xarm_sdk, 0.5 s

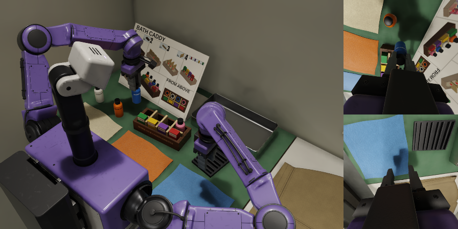R 357 -206 162, 0 0 -100, 100 1 0, 39. L 488 244 167, 0 0 -100, 100 9 0, 23. Base. Camera -251 -552 1062, 55 45 -70, 63 -78 0
right.set_servo_cartesian([357.0, -205.7, 161.7, -180.0, 0.2, 90.4])
right.set_gripper_position(352)
left.set_servo_cartesian([487.9, 243.7, 167.3, 180.0, 0.2, 95.3])
left.set_gripper_position(206)
base.move(0.0, 0.0, 0.0)

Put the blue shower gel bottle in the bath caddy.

right.set_servo_cartesian([357.1, -206.3, 161.6, -180.0, 0.2, 90.4])
left.set_servo_cartesian([490.7, 143.5, 183.3, 179.9, 0.1, 95.6])
left.set_gripper_position(126)
